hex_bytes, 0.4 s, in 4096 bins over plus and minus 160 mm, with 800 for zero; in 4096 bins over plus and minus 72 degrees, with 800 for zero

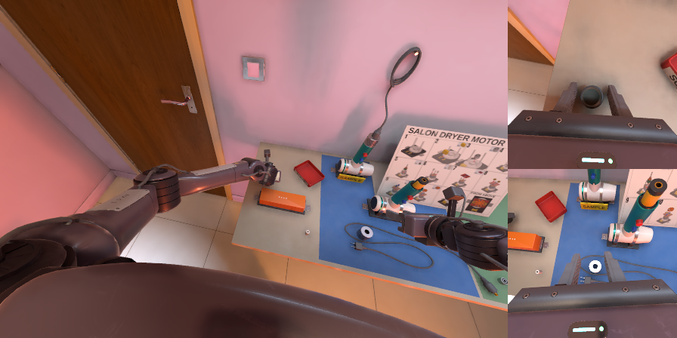R 424 529 219, 2 79 62, 100 1 -4, 39. L 59 732 492, 6 84 54, 99 0 -12, 50. Base. Camera 755, 0 81 59, 100 0 0

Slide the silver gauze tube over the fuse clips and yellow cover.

800800800800800800A5B8077FA8127EF801805B76800800800
